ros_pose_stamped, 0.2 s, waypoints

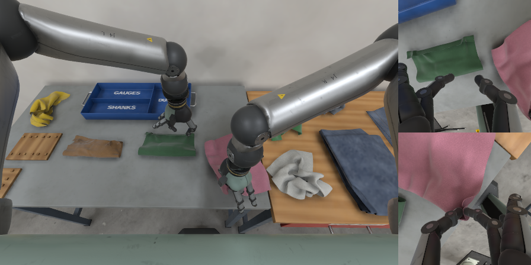R 315 -108 105, -1 0 -100, -81 -58 1, 0, tips 0 -12 144, 23 88 141, 0 5 144, -23 78 145. L 522 63 128, -1 1 -100, -34 -94 -1, 39, tips 0 29 145, 23 -102 129, 0 -28 147, -23 -102 130. Base. Head 0 54. Camera 134 -10 664, 58 0 -82, 0 -100 -1
right_pose: {position: {x: 0.3152, y: -0.1083, z: 0.1048}, orientation: {x: 0.889, y: -0.458, z: -0.002, w: 0.002}}
right_gripper: {position: 0.0000}
right_thumb: {thumb_x: 0.0000, thumb_y: -0.0115, thumb_z: 0.1435}
right_index: {index_x: 0.0230, index_y: 0.0876, index_z: 0.1410}
right_middle: {middle_x: 0.0000, middle_y: 0.0051, middle_z: 0.1437}
right_ring: {ring_x: -0.0230, ring_y: 0.0780, ring_z: 0.1452}
left_pose: {position: {x: 0.5217, y: 0.0630, z: 0.1280}, orientation: {x: -0.985, y: 0.172, z: 0.004, w: 0.006}}
left_gripper: {position: 0.0389}
left_thumb: {thumb_x: 0.0000, thumb_y: 0.0288, thumb_z: 0.1454}
left_index: {index_x: 0.0230, index_y: -0.1020, index_z: 0.1294}
left_middle: {middle_x: 0.0000, middle_y: -0.0278, middle_z: 0.1468}
left_ring: {ring_x: -0.0230, ring_y: -0.1018, ring_z: 0.1300}
base: {forward: 0.0000, left: 0.0000, turn_left: 0.000}
head: {pan: -0.001, tilt: 0.949}

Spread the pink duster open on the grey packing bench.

right_pose: {position: {x: 0.3122, y: -0.1028, z: 0.1066}, orientation: {x: 0.889, y: -0.457, z: 0.001, w: 0.004}}
right_thumb: {thumb_x: 0.0000, thumb_y: 0.0002, thumb_z: 0.1383}
right_index: {index_x: 0.0230, index_y: 0.0892, index_z: 0.1403}
right_middle: {middle_x: 0.0000, middle_y: -0.0106, middle_z: 0.1357}
right_ring: {ring_x: -0.0230, ring_y: 0.0782, ring_z: 0.1452}
left_pose: {position: {x: 0.5188, y: 0.0689, z: 0.1294}, orientation: {x: -0.985, y: 0.172, z: 0.002, w: 0.003}}
left_gripper: {position: 0.0393}
left_thumb: {thumb_x: 0.0000, thumb_y: 0.0291, thumb_z: 0.1454}
left_index: {index_x: 0.0230, index_y: -0.1015, index_z: 0.1299}
left_middle: {middle_x: 0.0000, middle_y: -0.0276, middle_z: 0.1468}
left_ring: {ring_x: -0.0230, ring_y: -0.1028, ring_z: 0.1294}
base: {forward: -0.0207, left: 0.0370, turn_left: 0.000}
head: {pan: -0.003, tilt: 0.949}
